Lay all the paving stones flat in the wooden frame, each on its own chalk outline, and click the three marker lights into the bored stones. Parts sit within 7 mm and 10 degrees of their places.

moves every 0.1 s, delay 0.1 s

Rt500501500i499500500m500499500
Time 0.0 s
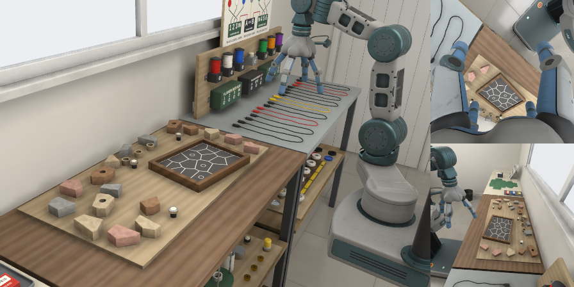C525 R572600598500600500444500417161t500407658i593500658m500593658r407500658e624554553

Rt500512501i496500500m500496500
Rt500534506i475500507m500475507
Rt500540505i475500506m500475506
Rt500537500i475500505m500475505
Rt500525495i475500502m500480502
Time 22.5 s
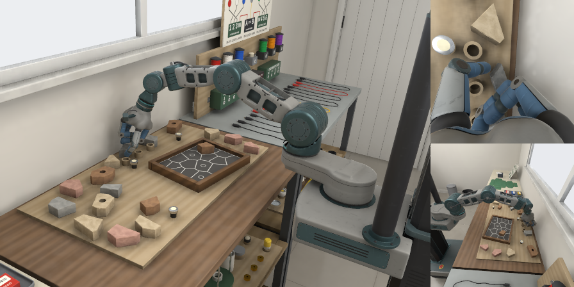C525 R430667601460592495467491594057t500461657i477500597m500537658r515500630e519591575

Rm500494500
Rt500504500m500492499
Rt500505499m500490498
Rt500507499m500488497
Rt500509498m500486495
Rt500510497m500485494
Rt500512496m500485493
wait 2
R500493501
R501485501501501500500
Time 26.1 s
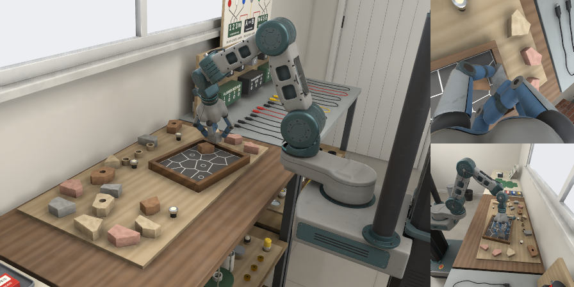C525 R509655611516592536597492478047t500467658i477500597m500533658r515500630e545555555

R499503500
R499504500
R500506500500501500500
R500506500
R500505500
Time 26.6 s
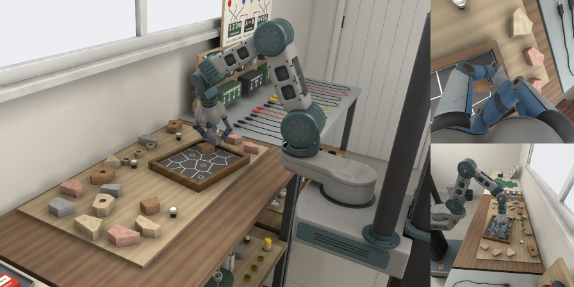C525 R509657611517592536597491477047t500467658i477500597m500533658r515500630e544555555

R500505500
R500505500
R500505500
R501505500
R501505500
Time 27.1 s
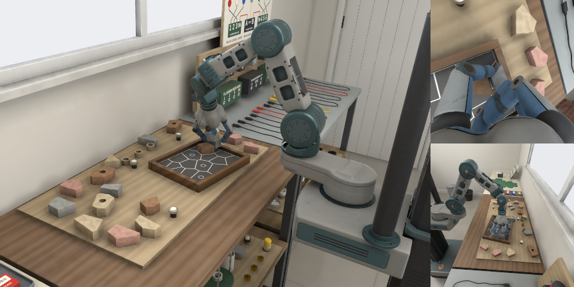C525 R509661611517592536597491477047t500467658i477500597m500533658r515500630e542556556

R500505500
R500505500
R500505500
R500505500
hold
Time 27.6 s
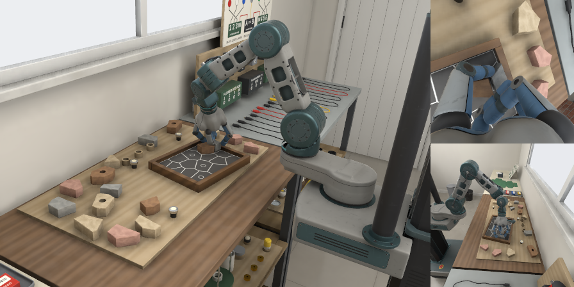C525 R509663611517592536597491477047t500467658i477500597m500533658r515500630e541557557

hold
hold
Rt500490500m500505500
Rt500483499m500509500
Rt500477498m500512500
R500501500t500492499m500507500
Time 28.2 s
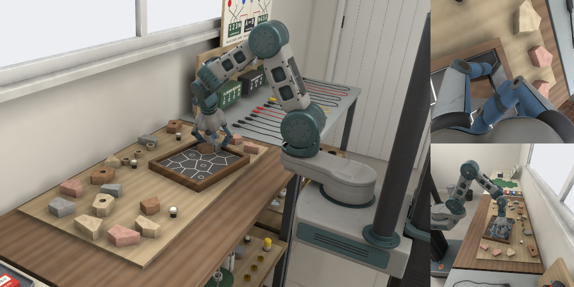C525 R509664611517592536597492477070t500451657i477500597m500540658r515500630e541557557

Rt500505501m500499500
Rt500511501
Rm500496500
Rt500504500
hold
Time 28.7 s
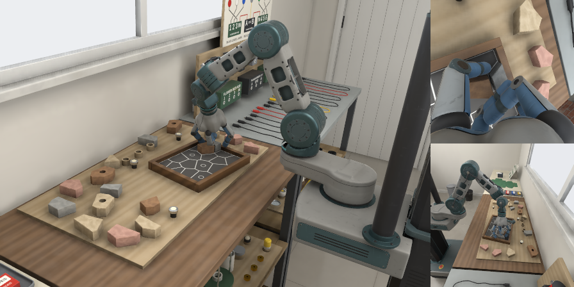C525 R509664611517592536597492477062t500458658i477500597m500539658r515500630e541557557

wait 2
R500493500
R500486499500499500500
R497482493499494500500
R494481484498488501500
R488482469497477501500
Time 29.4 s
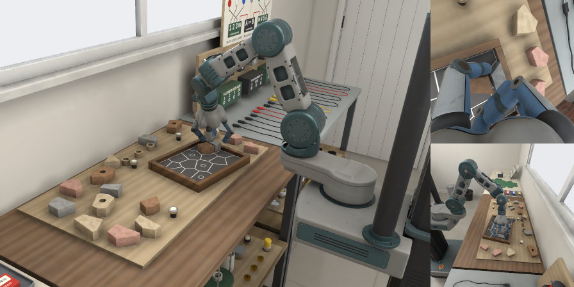C525 R508659610515592536598492480061t500459658i477500597m500539658r515500630e543555555

R482485456495467501500
R478492448494461500500
R476497445493458499500
R476500444492456498500e515497494
R476500444493456497500e509498498
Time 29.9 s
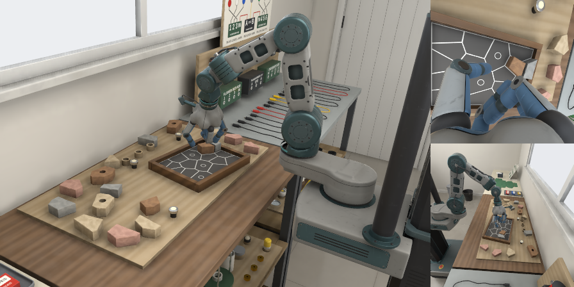C525 R497653584492595529588493547061t500459658i477500597m500539658r515500630e557549545

R475500445493457496500
R473500444494456495500
R473500443495456494500
R474500443495456494500
R473501444496456494500
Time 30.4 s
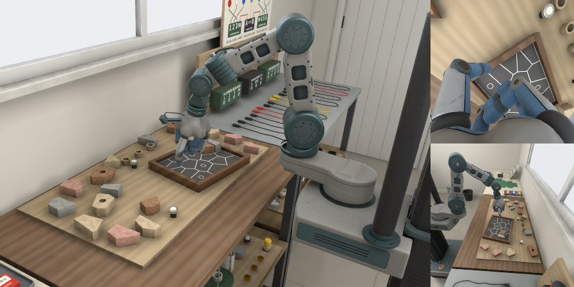C525 R484653557485598511534495594061t500459658i477500597m500539658r515500630e554550542

R473503444498457493500
R473507443499457493500
R473510444500457493500
R477511452501462495500
R481512460501470496500
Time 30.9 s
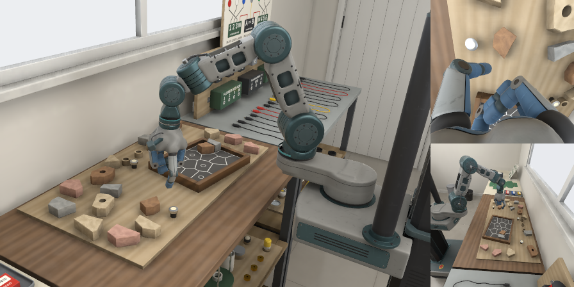C525 R469656524496600499449499586061t500459658i477500597m500539658r515500630e533557531

R487510472501479498500
R492508484501487499500
R497504493500494500500
hold
hold
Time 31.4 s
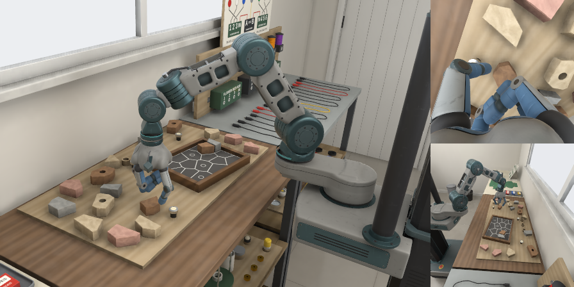C525 R464660513500600500427500568061t500459658i477500597m500539658r515500630e527561525

R500500501
hold
hold
R500504501500499500500
R500509501
R500512501500499500500
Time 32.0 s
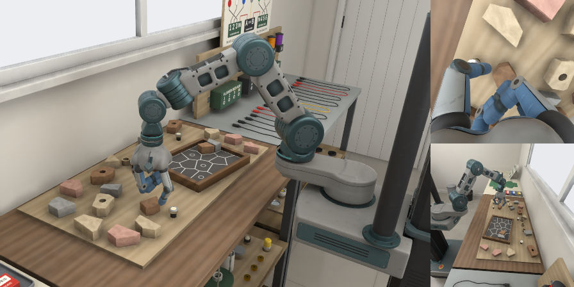C525 R464661513500600500426500568061t500459658i477500597m500539658r515500630e527561526

R500513500500499500500
R500510500
R500507500
hold
hold
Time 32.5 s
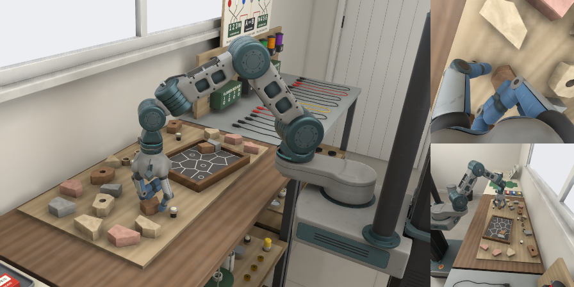C525 R464667513500600500426500567061t500459658i477500597m500539658r515500630e524563525

hold
Rt500515500m500487500
hold
hold
hold
Rt500505498m500494498
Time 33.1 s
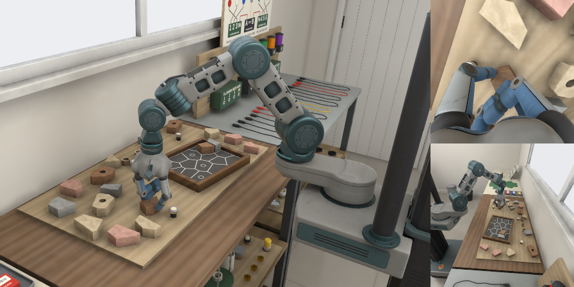C525 R464667513500600500426500567039t500471658i477500597m500529659r515500630e524563525

Rt500507498m500491497
Rt500509497m500489496
Rt500510497m500487495
Rt500511496m500484493
Rm500482492
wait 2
R500493500
R501485501
R504477506500503500500
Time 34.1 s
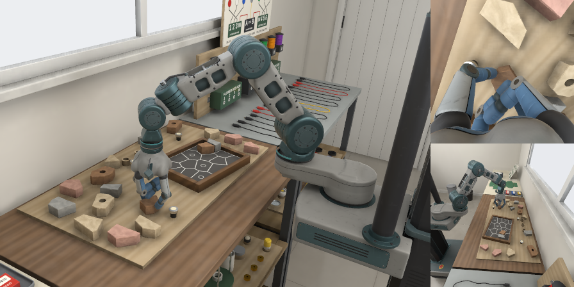C525 R464664513500600500426500567037t500473658i477500597m500529658r515500630e525562526

R509472514500506500500
R517473528500512500500
R524477540500517500500
R529484548500521499500
R531490551500522499500
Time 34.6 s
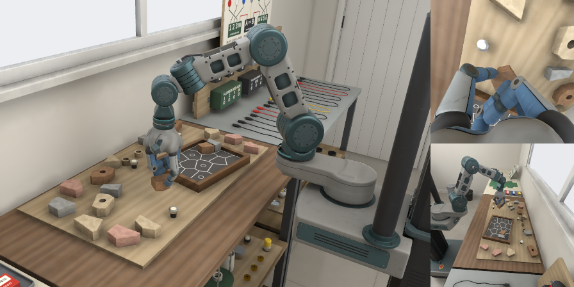C525 R472652527499600500441500580037t500473658i477500597m500529658r515500630e535556532

R531496551500522499500e529492527
R531498552500522500500
R532499552500522500500
R531499551500523499500
R531500551500523499500
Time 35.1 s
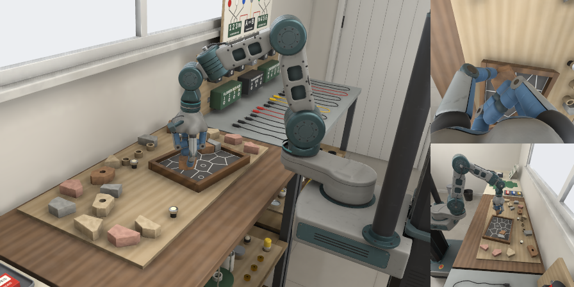C525 R491651557500600500483500598037t500473658i477500597m500529658r515500630e554551547

R531500552500522499500
R531500551501522500500
R531501551501522500500
R531502551500522500500
R531503550500522500500
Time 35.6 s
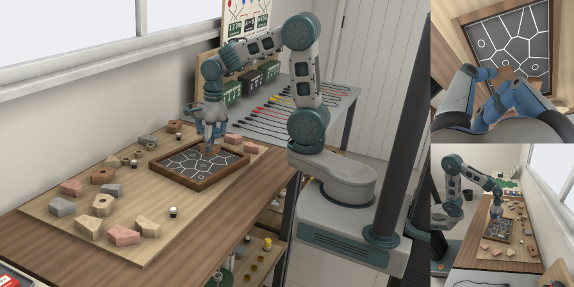C525 R506651581500600500520500598037t500473658i477500597m500529658r515500630e562550554

R527504544500519499500
R521505535501515499500
R514505524501511500500
R509503515501507500500
R505501507
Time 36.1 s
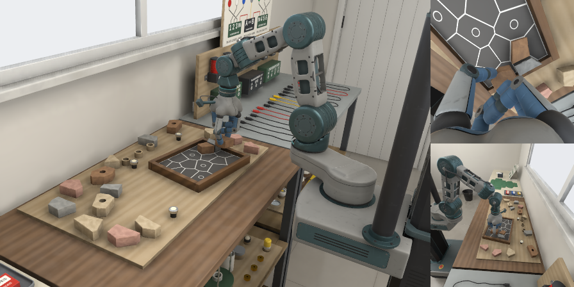C525 R517654600500600500547500588037t500473658i477500597m500529658r515500630e566550562

hold
hold
hold
R499500499500500500500
R499501499
R499503499500501501500
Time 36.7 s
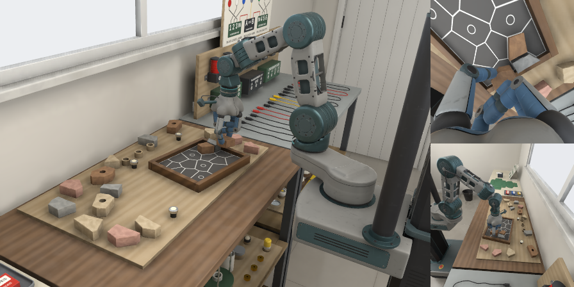C525 R518654601500600500548500588037t500473658i477500597m500529658r515500630e566551563

R500505499
R501505500
R500505500
R500505500
R500505500
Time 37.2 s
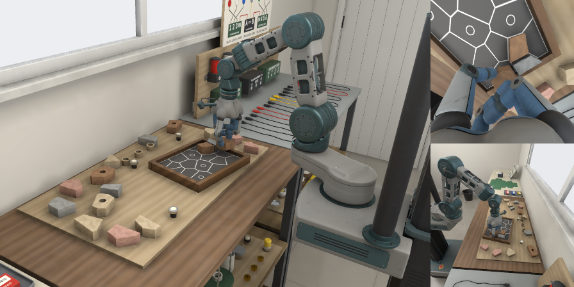C525 R518656601499600500549500587037t500473658i477500597m500529658r515500630e565551563

R500505500
R500505500
R500505500
R500505500
R500505500
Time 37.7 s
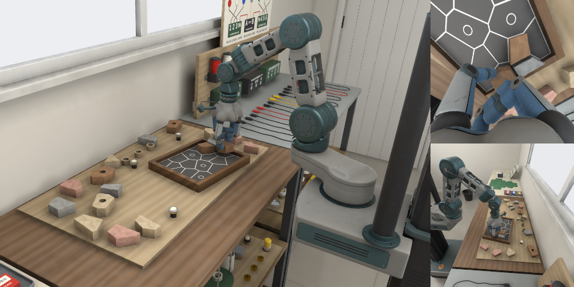C525 R518660601499600500549500587037t500473658i477500597m500529658r515500630e563552565

R500505500
R500505500
R501505500
R500503500
R500501500
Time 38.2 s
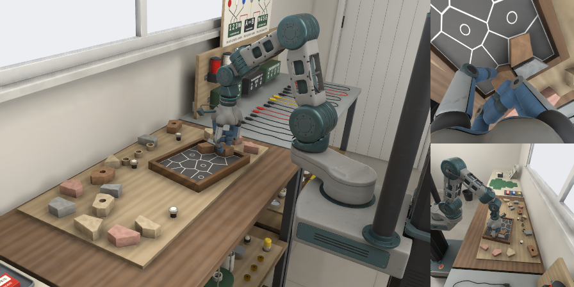C525 R518663601499600500549500587037t500473658i477500597m500529658r515500630e562552566

hold
hold
Rt500476499m500514500
Rt500480498m500513499
Rt500481497
Rt500484499m500515500
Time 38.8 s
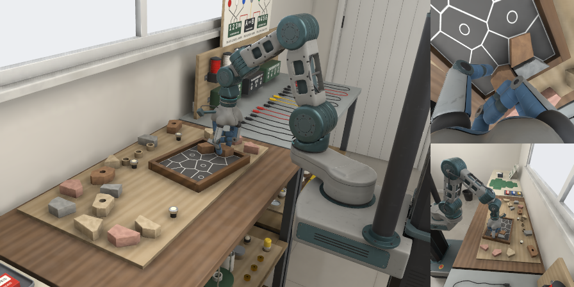C525 R518663601499600500549500587064t500455657i477500597m500538658r515500630e562552566

Rt500492501m500513500
Rt500498501m500509500
Rt500503501
hold
hold
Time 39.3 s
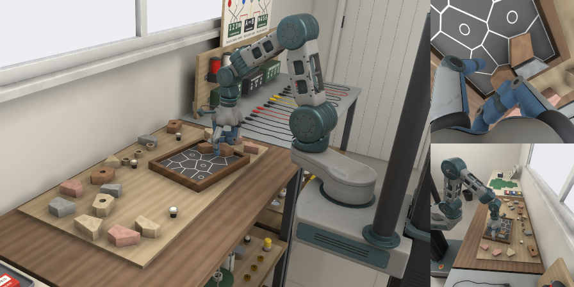C525 R518663601499600500549500587084t500448657i477500597m500551657r515500630e562552566

hold
R500494500
R500487499500499500500
R497482493500497500500
R493481485500494500500e509496490
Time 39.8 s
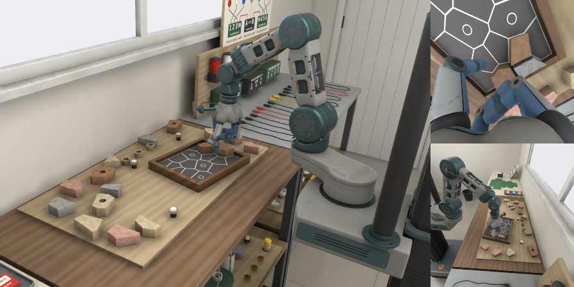C525 R518659601499600500548500588084t500448657i477500597m500551657r515500630e563552565

R486484471500489500500
R481489459499484499500
R477494451499480499500
R475498448500478500500
R475500447500478500500
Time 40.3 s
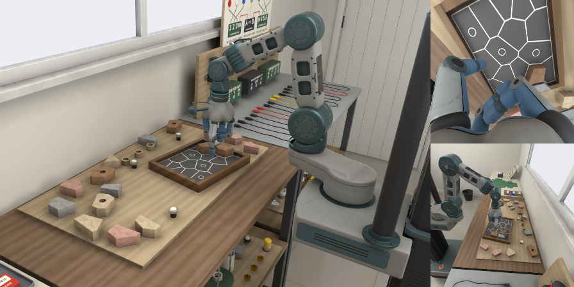C525 R507653579499600500519500598084t500448657i477500597m500551657r515500630e564549554

R475501446500479500500
R475500446500479500500
R476500447499479500500
R475500447499478500500
R474500447500478500500
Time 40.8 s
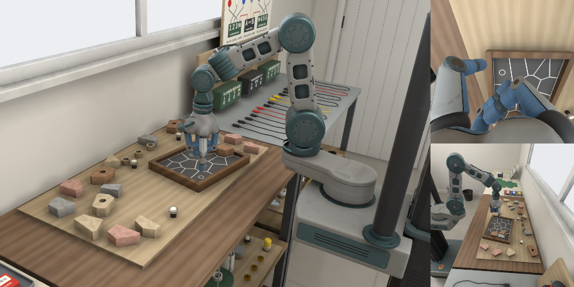C525 R494653550500600500479500598084t500448657i477500597m500551657r515500630e555550544

R475500446500479500500
R475500446500479500500
R475500447499478500500
R475500447499478500500
R476501447500479500500
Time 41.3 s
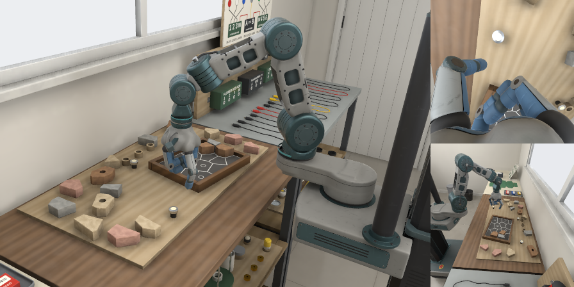C525 R480653522501600500442500582084t500448657i477500597m500551657r515500630e542553532

R476503447500479501500
R475506447500479501500
R475509448500479500500
R478511454499481500500
R483512463499485501500
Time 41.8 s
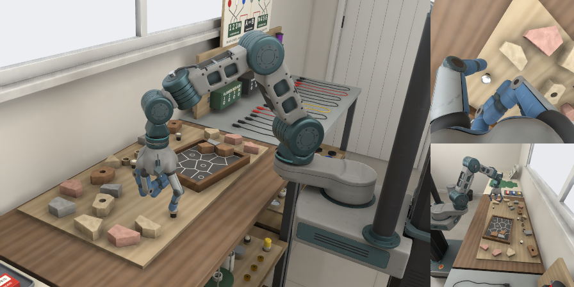C525 R468656496501600501418500557084t500448657i477500597m500551657r515500630e531558519

R489510476500490501500e488512487
R493508485500494501500
hold
R499501498
hold
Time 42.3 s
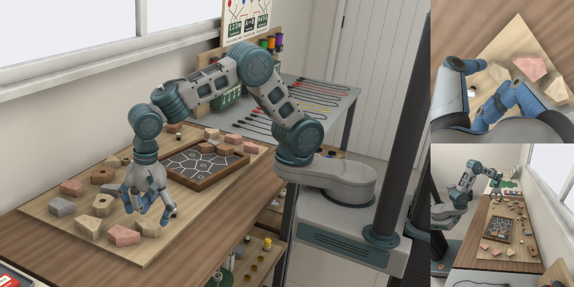C525 R464660487500600500411500545084t500448657i477500597m500551657r515500630e524564512

hold
R501505501
R501509501
R500512501
R500513501499500500500
R500510501
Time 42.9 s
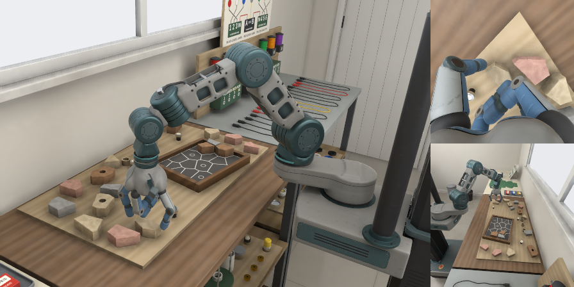C525 R464663487500600500411500545084t500448657i477500597m500551657r515500630e523565511

R500506501
R500503500
hold
R500500500
hold
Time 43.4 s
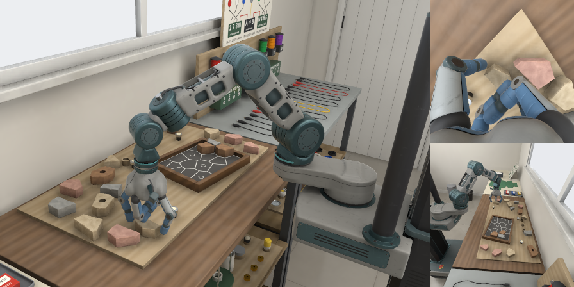C525 R464667487500600499411500545084t500448657i477500597m500551657r515500630e522566511

Rt500511500m500490500
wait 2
Rt500504500m500496500
Rt500505500m500493499
Rt500507500m500490499
Rt500508499m500488498
Rt500508498m500485497
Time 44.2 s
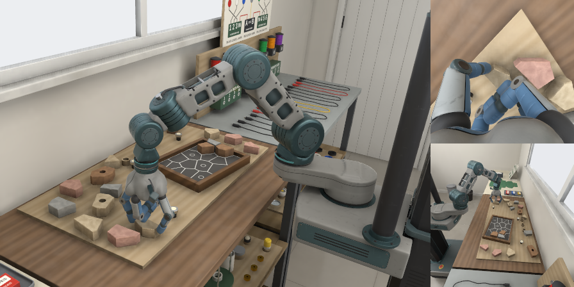C525 R464667487500600499411500545067t500458658i477500597m500544658r515500630e522566511

Rt500508497m500483496
Rt500509496m500480494
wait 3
R500492500
R500484501
R502477507500498500500
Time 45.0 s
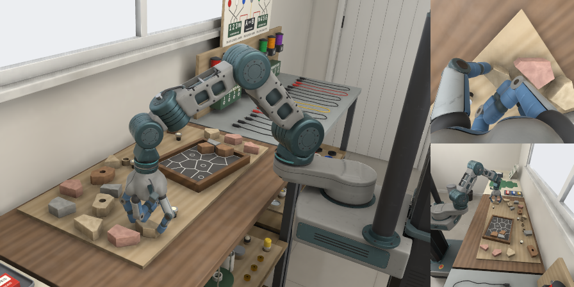C525 R464666487500600499411500545066t500457657i477500597m500542658r515500630e522565511

R504473516500494500500
R508473533500489500500
R512477546500484500500
R514484556500481500500
R515490558500480499500
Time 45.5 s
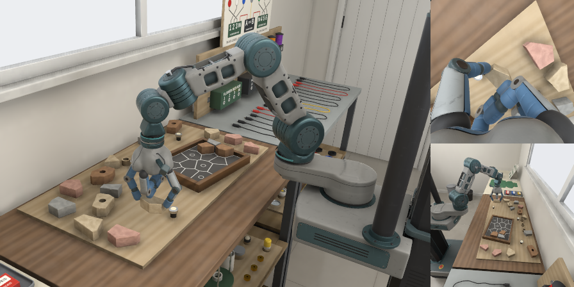C525 R468652503499600499404500528066t500457657i477500597m500542658r515500630e533558525

R515495559501480499500
R515498559501479500500
R515500560500479500500
R515500560500479500500
R515500559501480500500
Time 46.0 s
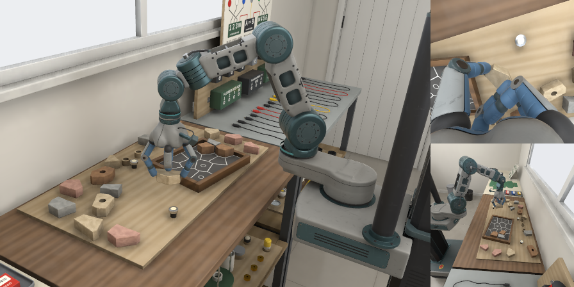C525 R475651531500600499400500494066t500457657i477500597m500542658r515500630e540555538

R515499559501480500500
R515499559500479499500
R514499560500479499500
R514500559501479500500
R515500558501479500500
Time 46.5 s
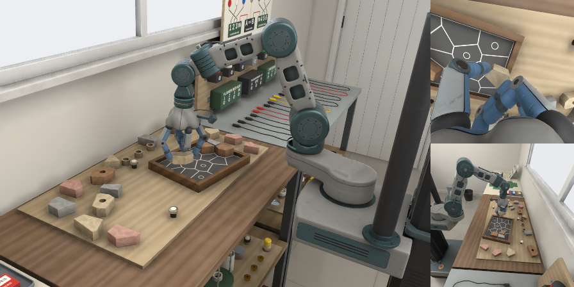C525 R483651563500600499410500457066t500457657i477500597m500542658r515500630e547555553

R515500559501479500500
R515501560500480500500
R515502559500480500500
R515503558501480501500
R513505551501482501500
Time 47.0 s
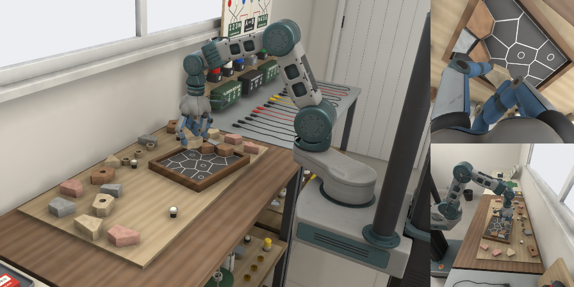C525 R492652597500600499435500424066t500457657i477500597m500542658r515500630e552559570

R510505541500485500500
R507504528500490500500
R504503516501494500500
R502501507
hold
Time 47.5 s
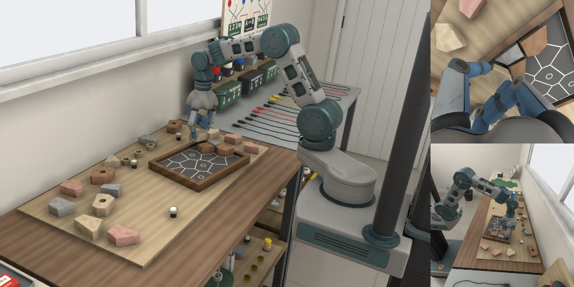C525 R496654614500600499451499413066t500457657i477500597m500542658r515500630e552562577

hold
hold
hold
R500500500
R500501499
R500502499500502500500
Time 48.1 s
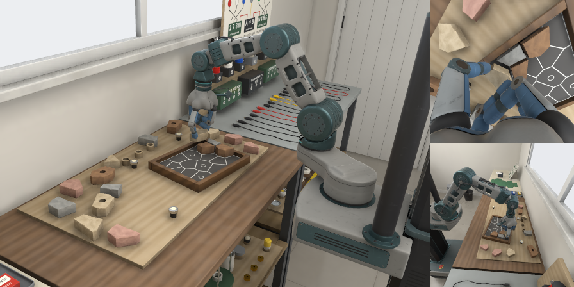C525 R496654614500600500452500413066t500457657i477500597m500542658r515500630e552562577

R500503499
R500504500
R500505500
R500505500
R500505500
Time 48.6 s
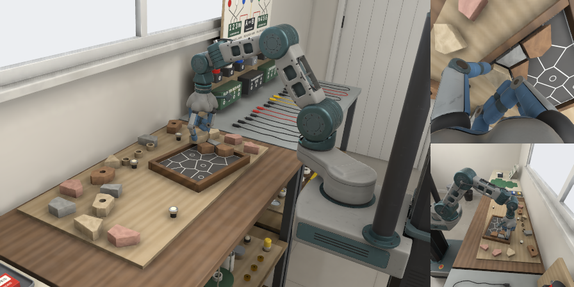C525 R496657614500600500450500413066t500457657i477500597m500542658r515500630e551563578

R501505500
R501505500
R500504500e501504503
R500504499
R500505500
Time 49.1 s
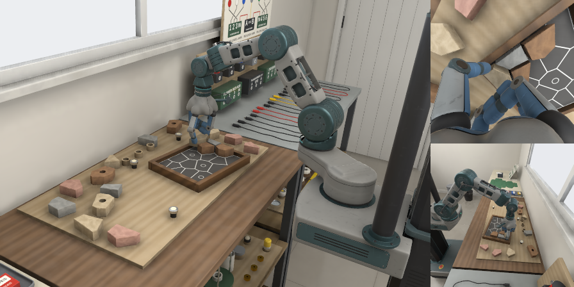C525 R497660614500600500450500413066t500457657i477500597m500542658r515500630e551564579

R500505500
R500505500
R500505499
R500504499
R500502500
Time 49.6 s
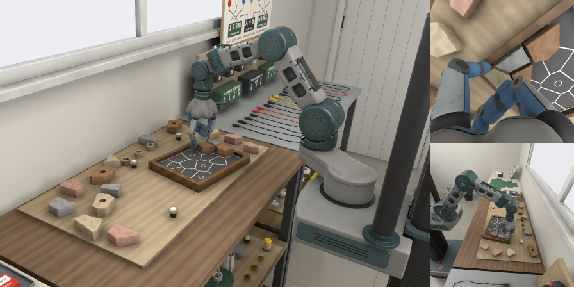C525 R496662614500600500450500413066t500457657i477500597m500542658r515500630e551565579

R500500500
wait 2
Rt500489500m500511500
Rt500484499m500517499
Rt500480498
R500501500t500495500m500507500
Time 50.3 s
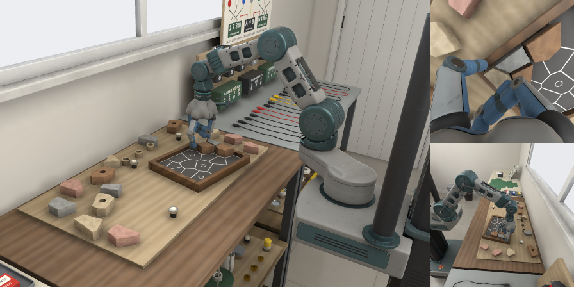C525 R496663614500600500450500413088t500445657i477500597m500552657r515500630e550565579

Rt500506501m500497500
Rt500510501m500493500
Rt500507500m500494500
Rt500504500
hold
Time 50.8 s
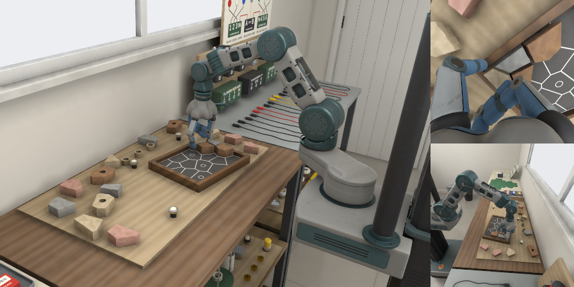C525 R496663614500600500450500413082t500449657i477500597m500551657r515500630e550565579

hold
hold
R500493500
R500486501
R501482503500505500500
R502481507500511500500
